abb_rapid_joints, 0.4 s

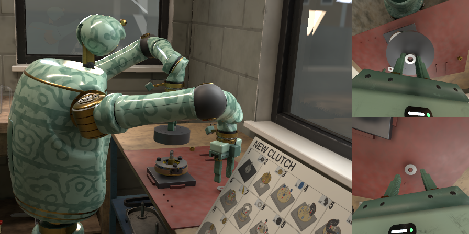R joints 120 37 -118 103 -103 85 -85, 509 -190 60, 0 -1 -100, 86 50 0, 52. L joints 131 9 -98 106 147 -96 91, 381 -23 187, 0 1 -100, 49 87 0, 28. Torso joints 255. Base. Camera -57 -1375 571, 31 92 -24, 95 -30 5
T_ROB_R: MoveAbsJ [120.2,37.5,-118.1,102.5,-103.0,85.0,-85.3], vmax, fine, tool0;
T_ROB_R: g_MoveTo 52.1;
T_ROB_L: MoveAbsJ [130.7,9.1,-98.2,105.6,146.7,-96.1,91.3], vmax, fine, tool0;
T_ROB_L: g_MoveTo 27.7;
Set_torso [254.6];
Set_base [0.0,0.0,0.0];

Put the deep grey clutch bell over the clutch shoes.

T_ROB_R: MoveAbsJ [120.3,37.5,-118.0,102.5,-103.0,85.1,-85.4], vmax, fine, tool0;
T_ROB_L: MoveAbsJ [125.1,2.8,-99.9,104.4,138.5,-91.2,94.3], vmax, fine, tool0;
T_ROB_L: g_MoveTo 16.1;
Set_base [0.0,-0.1,0.0];
